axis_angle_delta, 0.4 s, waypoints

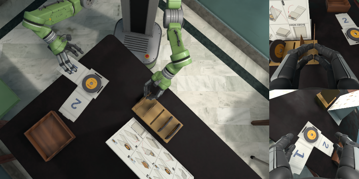R 539 -230 1019, 35 59 -73, 87 9 48, 116, tips 19 -66 146, 18 66 147, -18 66 147, -18 -66 146. L 636 165 993, 59 -41 -70, -60 -80 -4, 0, tips 18 5 146, 18 -7 146, -18 -7 146, -18 5 146. Base. Camera 810 119 1951, -19 -3 -98, -18 98 1

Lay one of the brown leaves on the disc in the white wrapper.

right position: -0.2 -0.3 0.5; rotation: 0.93 -0.36 0.00 1.8; gripper: 11.7; index: 0.0 0.0 0.0; middle: 0.0 0.0 0.0; ring: 0.0 0.0 0.0
left position: -0.4 -3.0 1.5; rotation: 0.33 -0.54 -0.77 16.2; gripper: 0.0; thumb: 0.0 -1.0 -0.5; index: 0.0 1.4 -0.8; middle: 0.0 1.6 -0.8; ring: 0.0 -1.5 -0.8
base: 0.0 0.0 0.0
